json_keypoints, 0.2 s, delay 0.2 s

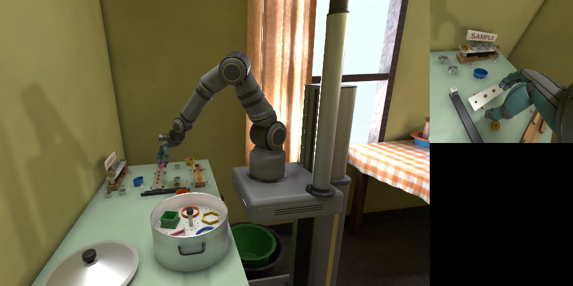R 462 -202 128, 25 12 -96, 40 -92 -1, 57, tips 13 5 104, 18 74 105, 4 74 105. Base. Camera 356 777 493, -13 -95 -29, -99 14 -4
{"arm": {"points": [431.8, -217.0, 243.1, 446.9, -167.3, 128.3, 477.3, -237.5, 127.4], "thumb": [12.8, 4.6, 104.4], "index": [17.5, 73.8, 105.4], "middle": [3.6, 73.7, 105.0]}, "base": [0.0, 0.0, 0.000]}

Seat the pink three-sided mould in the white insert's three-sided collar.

{"arm": {"points": [448.9, -310.5, 238.6, 450.8, -262.2, 122.3, 495.1, -325.2, 122.3], "thumb": [13.0, 4.5, 104.4], "index": [17.5, 73.7, 105.3], "middle": [3.6, 74.7, 105.1]}, "base": [0.1, 0.1, 0.000]}
